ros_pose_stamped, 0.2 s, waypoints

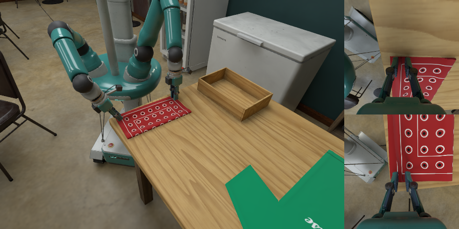R 468 171 821, -25 37 -90, 75 66 7, 17. L 260 408 817, 3 3 -100, 75 66 4, 16. Camera 1106 508 1470, -73 -9 -68, -15 99 3
right_pose: {position: {x: 0.4678, y: 0.1711, z: 0.8208}, orientation: {x: -0.393, y: -0.891, z: -0.121, w: 0.191}}
right_gripper: {position: 0.0168}
left_pose: {position: {x: 0.2595, y: 0.4077, z: 0.8173}, orientation: {x: 0.410, y: 0.912, z: 0.017, w: 0.008}}
left_gripper: {position: 0.0161}

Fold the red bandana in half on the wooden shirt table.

right_pose: {position: {x: 0.4670, y: 0.1707, z: 0.8197}, orientation: {x: -0.392, y: -0.891, z: -0.121, w: 0.191}}
right_gripper: {position: 0.0107}
left_pose: {position: {x: 0.2587, y: 0.4075, z: 0.8176}, orientation: {x: 0.410, y: 0.912, z: 0.019, w: 0.008}}
left_gripper: {position: 0.0008}
